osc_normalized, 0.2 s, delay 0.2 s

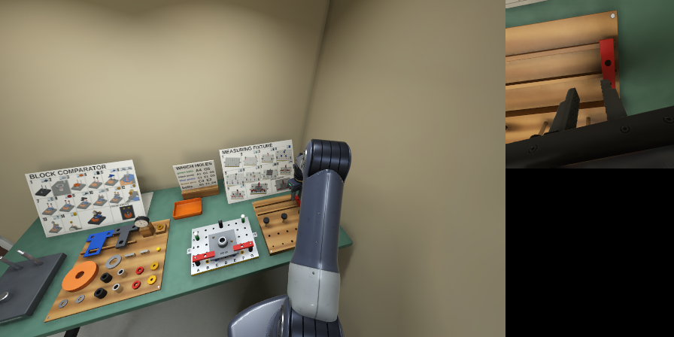R 545 -239 57, 0 1 -100, 16 -99 -1, 32. Base. Camera 25 130 706, 76 -20 -61, -25 -97 0

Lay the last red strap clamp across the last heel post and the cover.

[0.014, -0.024, -0.064, -0.002, -0.007, -0.028, 0.41, 0.000, 0.000, 0.000]
